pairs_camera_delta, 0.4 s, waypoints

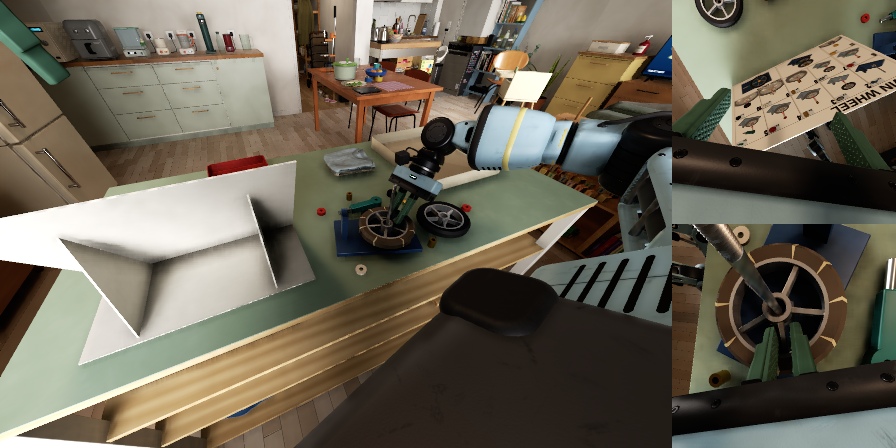R 151 -18 574, -41 85 32, -65 -52 55, 15. L -348 -167 235, 7 51 86, 97 16 -18, 110. Base. Camera 430, 0 -73 -68

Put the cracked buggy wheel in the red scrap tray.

R: grip=-15 | L: position x=+0 y=+0 z=+0
